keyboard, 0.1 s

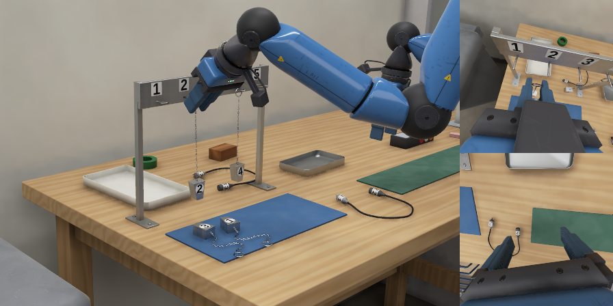R 376 411 1584, -12 99 -3, 52 9 85, 94. L -58 292 1316, -49 71 51, 72 0 70, 19. Camera 542, 1 29 96, 100 -2 0

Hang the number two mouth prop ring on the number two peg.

L> d4 w3 x19
